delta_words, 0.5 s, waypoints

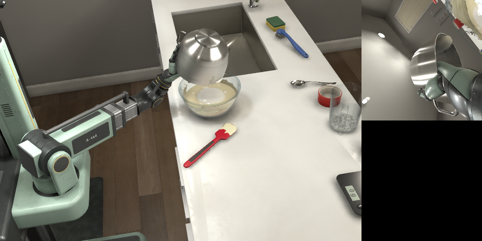R -87 864 1454, 8 -98 19, 100 7 -5, 0, tips 14 44 123, 17 59 124, 3 59 124, -12 56 118. Camera 1150, -6 64 77, 100 9 0

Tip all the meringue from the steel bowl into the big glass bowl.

R up 2 tipright 1 close 1t501525487i502479490m500495498r500497499
